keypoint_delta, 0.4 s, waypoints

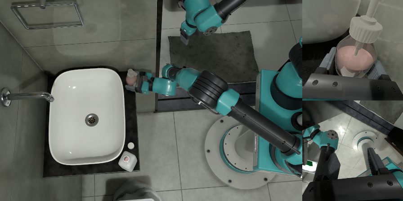R 161 1048 657, 0 100 0, 76 0 64, 65. L -110 1296 556, -96 13 24, 24 -1 97, 66. Camera 2077, -1 94 33, 100 1 0

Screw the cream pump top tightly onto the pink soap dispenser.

R500500499499500502500500501 L481507504499499496501499505
